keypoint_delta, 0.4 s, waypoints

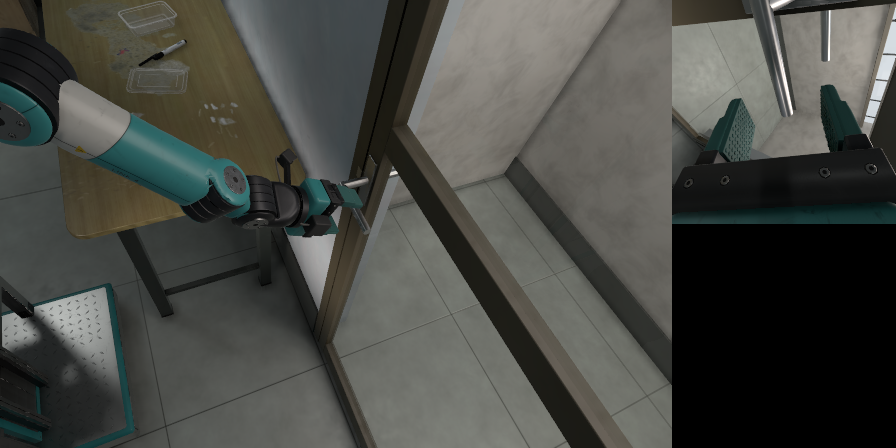R 86 624 462, 80 50 34, 46 -87 20, 64. Camera 1692, 10 82 57, 99 -12 0

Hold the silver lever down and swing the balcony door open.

R541529518499503498503495500
